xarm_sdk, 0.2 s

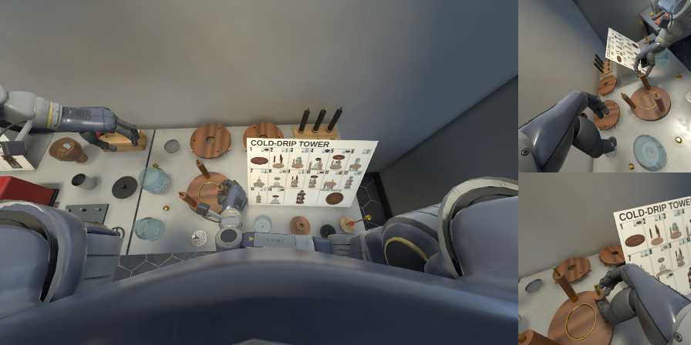R 309 117 139, 46 53 -71, 77 -63 3, 15, tips 12 34 123, 27 64 125, 8 63 125, -11 43 56, -22 42 51. L 403 372 313, 2 -5 -100, -33 94 -5, 44, tips 15 -17 124, 24 -76 125, 6 -76 125, -10 -41 66, -21 -39 60. Base. Head -3 66. Camera 91 -2 767, 41 -2 -91, -5 -100 0
right.set_servo_cartesian([308.8, 117.1, 138.6, 177.9, -44.6, 52.3])
right.set_gripper_position(133)
right.move_thumb(12.1, 33.7, 122.6)
right.move_index(26.9, 64.2, 125.4)
right.move_middle(8.0, 63.2, 124.6)
right.move_ring(-10.5, 42.8, 55.7)
right.move_little(-22.0, 41.5, 50.9)
left.set_servo_cartesian([402.7, 371.7, 313.0, -177.0, 0.2, -160.4])
left.set_gripper_position(391)
left.move_thumb(14.6, -16.9, 123.8)
left.move_index(23.9, -76.0, 125.1)
left.move_middle(6.4, -76.1, 124.9)
left.move_ring(-9.9, -40.5, 66.1)
left.move_little(-21.4, -38.8, 59.7)
base.move(0.0, 0.0, 0.0)
head.move(-2.9, 65.9)

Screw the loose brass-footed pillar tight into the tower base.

right.set_servo_cartesian([309.9, 119.6, 138.3, 177.3, -44.8, 61.7])
right.set_gripper_position(4)
right.move_thumb(25.1, 67.7, 104.6)
right.move_index(20.8, 41.7, 115.7)
right.move_middle(5.5, 44.7, 115.2)
right.move_ring(-10.8, 43.1, 55.2)
right.move_little(-21.6, 41.5, 50.9)
left.set_servo_cartesian([401.7, 371.8, 313.3, -177.0, 0.2, -160.4])
left.move_thumb(14.8, -16.3, 123.8)
left.move_index(23.9, -75.9, 125.1)
left.move_ring(-10.0, -40.2, 65.5)
left.move_little(-20.9, -38.8, 59.1)
